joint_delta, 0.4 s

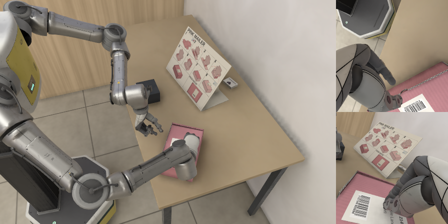R joints 38 46 -39 73 116 -46 -55, 698 -220 906, 4 48 -88, 55 72 42, 0, tips 18 45 134, 18 55 135, 7 47 77, -11 44 69. L joints 71 14 -84 96 60 -74 -105, 584 -150 940, 65 -35 -67, 64 -22 74, 11, tips 15 -32 134, 17 -70 135, 6 -47 80, -11 -43 71. Torso joints 840. Base. Camera 483 -850 1884, 14 64 -75, 98 -21 0

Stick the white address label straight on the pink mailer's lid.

R488488504491499501482501t504519491i504480491m500500496r500500495 L499500500498500501499499t500500500i499500500m500500499r500500500 B500500500
